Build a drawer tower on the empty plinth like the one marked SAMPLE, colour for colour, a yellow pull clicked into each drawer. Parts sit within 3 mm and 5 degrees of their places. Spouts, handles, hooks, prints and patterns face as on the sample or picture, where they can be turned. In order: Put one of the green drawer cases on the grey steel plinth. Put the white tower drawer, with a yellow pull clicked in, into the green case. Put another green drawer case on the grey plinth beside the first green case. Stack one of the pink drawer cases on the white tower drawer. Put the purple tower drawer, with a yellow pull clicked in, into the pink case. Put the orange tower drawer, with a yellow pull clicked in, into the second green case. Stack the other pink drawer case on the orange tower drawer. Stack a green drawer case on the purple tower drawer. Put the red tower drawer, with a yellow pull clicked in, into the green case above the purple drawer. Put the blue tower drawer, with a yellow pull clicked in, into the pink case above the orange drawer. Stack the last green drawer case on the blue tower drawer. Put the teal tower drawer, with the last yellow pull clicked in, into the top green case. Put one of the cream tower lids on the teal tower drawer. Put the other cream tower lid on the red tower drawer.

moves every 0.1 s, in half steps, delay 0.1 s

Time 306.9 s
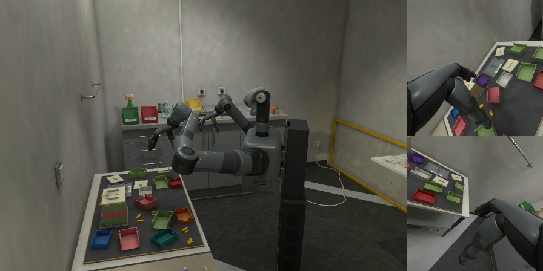C517 R510644740499600500403499525096t517487622i529606623m506607625r482607621e594663728 L448633626501600500597499475096t517513622i529394623m506393625r482393621e478614533

B500500415
B500500414
R502500499 B500500413
B500500414
B500500416
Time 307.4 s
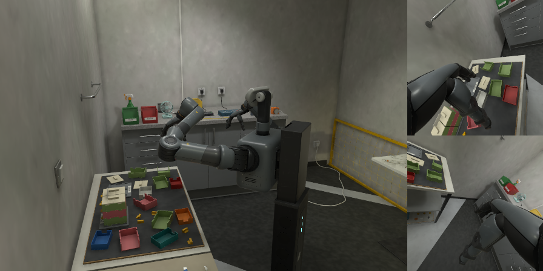C517 R555644755500600501416499554096t517487622i529606623m506607625r482607621e631663718 L461633666501600499584499446096t517513622i529394623m506393625r482393621e460614568

B500500417
B500500420
B500500422
B500500426
B500500431
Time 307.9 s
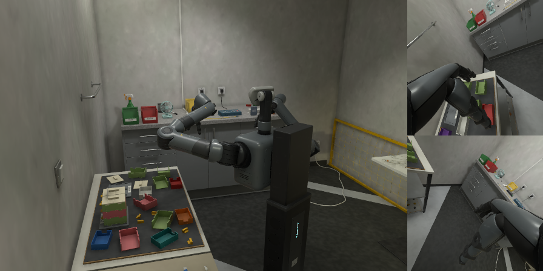C517 R601644756500600501436499577096t517487622i529606623m506607625r482607621e662663697 L484633699501600499564499423096t517513622i529394623m506393625r482393621e455614606

B500500435
B500500441
R498498501 B500500447
B500500454
L497500499 B500500460
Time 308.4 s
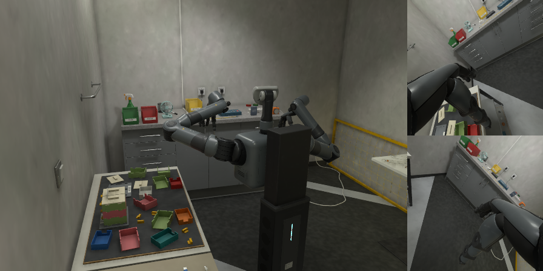C517 R636644747500600501455499589096t517487622i529606623m506607625r482607621e681663676 L509633719500600499545499411096t517513622i529394623m506393625r482393621e458614635

R497500499 B500500466
B500500473
B500500480
R498500501 L497500499 B500500488
R496500501
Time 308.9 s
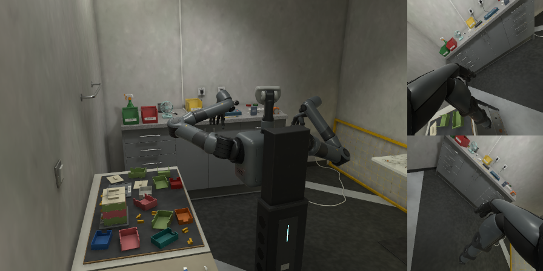C517 R652644739500600501466499594096t517487622i529606623m506607625r482607621e689663663 L523633726500600499534499406096t517513622i529394623m506393625r482393621e462614649

L497500499 B507500500
B519500501
B532500501
L496506512 B543500501
B553500501
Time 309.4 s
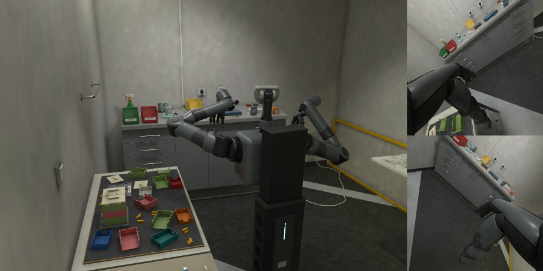C517 R650644745500600501467499594096t517487622i529606623m506607625r482607621e687663669 L521633732500600500533500406096t517513622i529394623m506393625r482393621e460614657

B560500500
B562500500
B563500500
B561500500
B555500500
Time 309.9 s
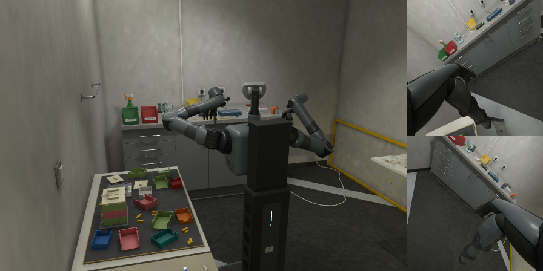C517 R639644775500600501467499594096t517487622i529606623m506607625r482607621e676663699 L510633763500600499533499406096t517513622i529394623m506393625r482393621e450614686

B545500500
B535500500
B522500500
B509500500
hold
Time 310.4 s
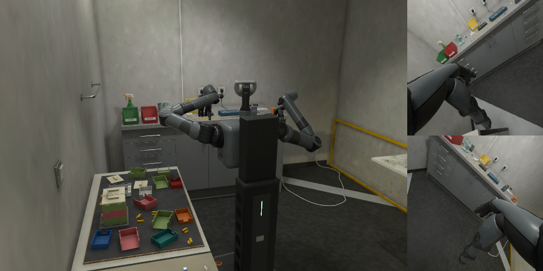C517 R632645797500600500467500594096t517487622i529606623m506607625r482607621e669663720 L502634785500600499533499406096t517513622i529394623m506393625r482393621e442614707

hold
B500500500
Lr501508501
Lr503537497
Lr505562472
